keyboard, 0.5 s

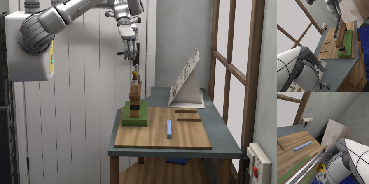R -32 309 1901, 0 100 -2, 26 -2 -97, 20, tips 15 32 134, 26 68 136, 7 68 135, -11 62 131. L -52 304 2268, 0 100 0, -63 0 78, 20, tips 14 -26 134, 16 -76 135, 7 -47 80, -11 -43 71. Camera 609, 0 25 97, 100 -1 0

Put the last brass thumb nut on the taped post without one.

R> d27 f15 w89 q13 x15
